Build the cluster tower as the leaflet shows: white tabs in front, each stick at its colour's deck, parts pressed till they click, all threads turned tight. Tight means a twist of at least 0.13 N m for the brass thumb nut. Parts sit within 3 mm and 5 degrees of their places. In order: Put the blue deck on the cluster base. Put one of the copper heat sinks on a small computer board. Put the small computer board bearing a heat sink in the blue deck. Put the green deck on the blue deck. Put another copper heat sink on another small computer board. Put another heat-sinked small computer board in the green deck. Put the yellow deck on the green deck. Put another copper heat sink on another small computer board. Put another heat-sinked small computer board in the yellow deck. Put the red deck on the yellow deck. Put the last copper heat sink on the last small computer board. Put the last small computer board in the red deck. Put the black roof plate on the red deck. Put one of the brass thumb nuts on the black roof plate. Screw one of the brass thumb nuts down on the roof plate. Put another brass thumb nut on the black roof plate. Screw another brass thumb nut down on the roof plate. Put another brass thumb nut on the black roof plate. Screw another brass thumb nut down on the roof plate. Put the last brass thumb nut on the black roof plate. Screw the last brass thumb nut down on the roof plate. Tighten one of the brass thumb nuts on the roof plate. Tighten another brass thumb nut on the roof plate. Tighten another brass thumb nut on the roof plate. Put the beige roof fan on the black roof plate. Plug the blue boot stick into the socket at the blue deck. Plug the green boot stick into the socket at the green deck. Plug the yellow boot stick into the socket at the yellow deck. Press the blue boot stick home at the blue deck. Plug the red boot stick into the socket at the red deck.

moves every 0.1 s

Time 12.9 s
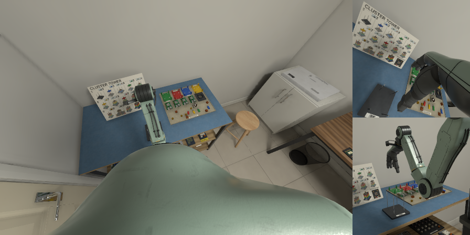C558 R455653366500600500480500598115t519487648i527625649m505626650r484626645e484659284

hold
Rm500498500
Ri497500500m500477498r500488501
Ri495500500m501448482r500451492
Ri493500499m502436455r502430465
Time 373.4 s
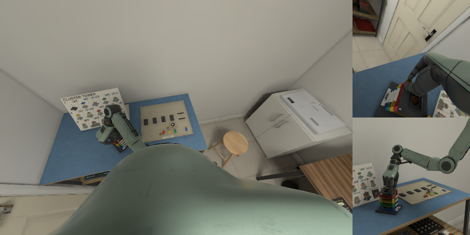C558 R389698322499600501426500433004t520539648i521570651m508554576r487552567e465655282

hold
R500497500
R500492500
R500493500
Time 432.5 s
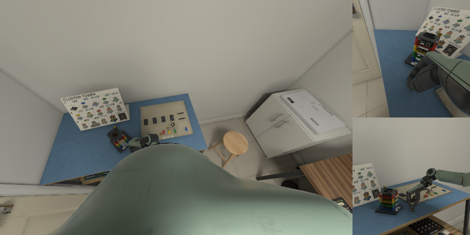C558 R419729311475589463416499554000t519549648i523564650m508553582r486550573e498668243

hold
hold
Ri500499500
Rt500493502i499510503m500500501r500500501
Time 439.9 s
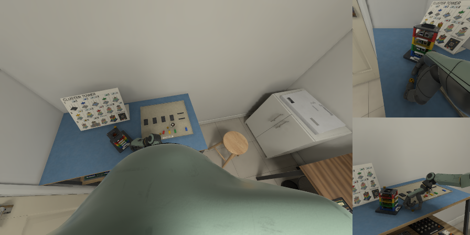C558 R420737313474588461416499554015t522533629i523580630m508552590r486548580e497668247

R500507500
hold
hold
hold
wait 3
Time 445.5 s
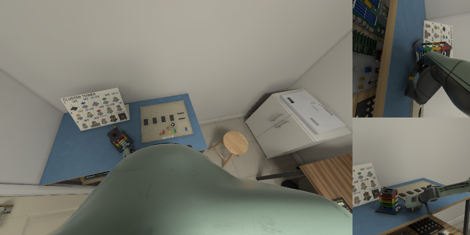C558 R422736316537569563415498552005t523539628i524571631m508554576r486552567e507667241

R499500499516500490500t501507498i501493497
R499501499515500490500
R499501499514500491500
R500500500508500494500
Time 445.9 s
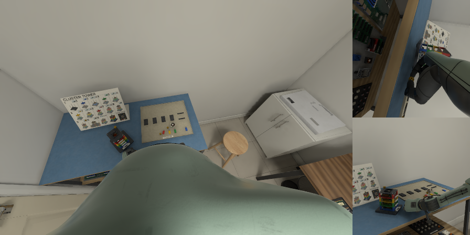C558 R422735317545548576414499551004t523539629i524571631m508554576r486552567e501668244

hold
R501500500t501505498i501494497m500500499
Rt501503499i501496498
Rm500499501r500499501
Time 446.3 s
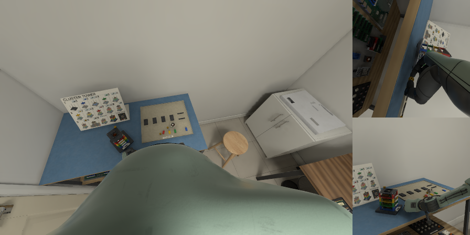C558 R422735317545547576414499552005t523539629i524571631m508554576r486552567e500668244

Rt500503499m500499503r500499502
Ri500496498r500499503
Rm500500502
hold
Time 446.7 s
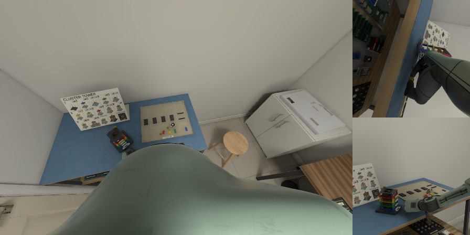C558 R422735317545547576414499552004t523538629i524571631m508553579r486550570e500668244

R500502500
R500504500
R500504500
R500503500
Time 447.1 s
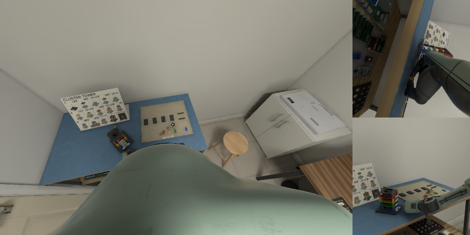C558 R422736317545547576414499552005t523538629i524571631m508553579r486551570e500668244

hold
Rt500503499i500497499m500500501
Rt500501500i500499500m500500501
Rt500499500i500501500m500500499
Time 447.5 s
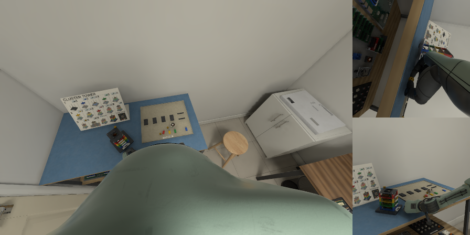C558 R422736317545547576414499552005t523538629i524571631m508553580r486551570e499668244

Rm500500499
Rt500499500
R500500500t500499500i500501500
Rt500497500i499503499
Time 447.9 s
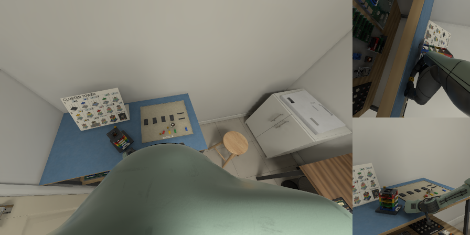C558 R422736317545547576414499552008t523536629i524572631m508553579r486551570e499668244

Rt500494500i499508499m500499503r500499503
Rt500496500i500506500m500499507r500498506
Rt500500499i500503500m500500507r500499506
Rm500500506r500499505
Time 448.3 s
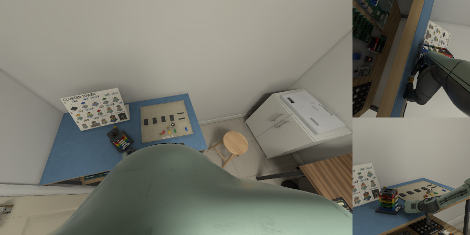C558 R422736317545547576414499552014t523533629i524579631m508552586r487549576e499668244

R500498500498500502500m500500504r500500503
R500497500495500503500m500500503r500500502
R501498501490500506500
R502499501487500508500r500500501
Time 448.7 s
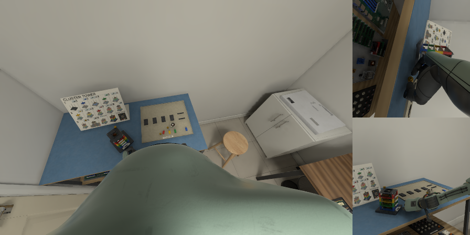C558 R422736317543556571414499552013t523534628i524579631m508552589r487549579e502668244

R502499501485500510500
R501499501485500510500
R501499501485500510500
R501500501485500510500
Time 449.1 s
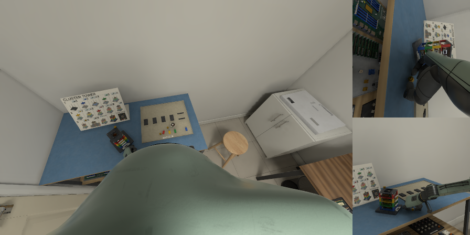C558 R422737316532578554415499552013t523534628i524579631m508552589r487549580e508667241

R501500502485500510500
R501500502485500510500
R502500501484500510500
R502500501484500510500
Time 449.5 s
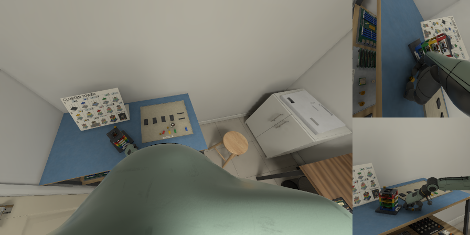C558 R422738316519593533415499552013t523534628i524579631m508552589r487549580e509667237

R501500501485500510500
R501500501485500509500
R501500502484500509500
R500500502484500510500
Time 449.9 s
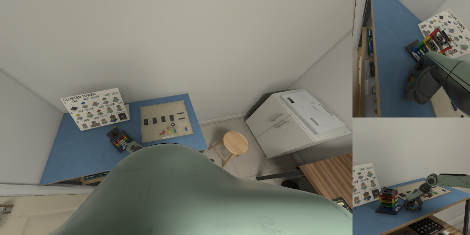C558 R422738316505599510415499553013t523534628i524579631m508552589r487549580e506667236

R501501501485500510500
R501501501485500510500
R501501501484500510500
R501501501484500509500
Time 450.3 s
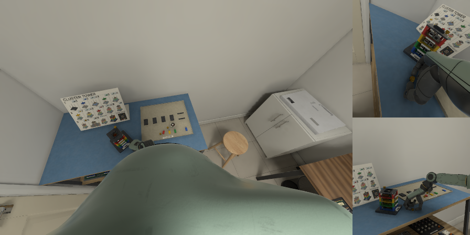C558 R422738315490599487415498553013t523534628i524579631m508552589r487549580e502667238

R501501501484500509500
R501501501484501509500
R500500501485501509500
R501501500487500508500
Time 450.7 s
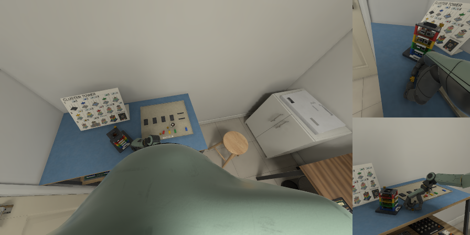C558 R421738314476591465416498554013t523534628i524579631m508552589r487549580e497668245

R501501500492500505500
R500500501
hold
hold
